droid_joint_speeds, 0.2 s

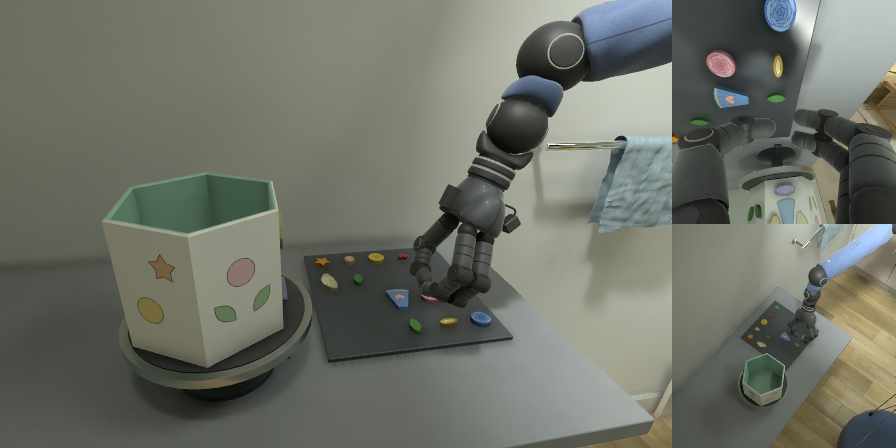R joints 77 59 -100 108 -50 5 -23, 677 -254 80, 2 46 -89, -93 34 15, 19, tips 0 -22 159, 15 20 160, -15 20 160. Torso joints 822. Camera 346 129 408, 76 -50 -42, -54 -84 2

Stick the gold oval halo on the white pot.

[0.30, -0.38, -0.33, 0.07, -0.83, -0.77, 0.33, 0.87, 0.000, 0.000, 0.000, 0.000, 0.000, 0.000, 0.000, 0.000, 0.000, 0.001]
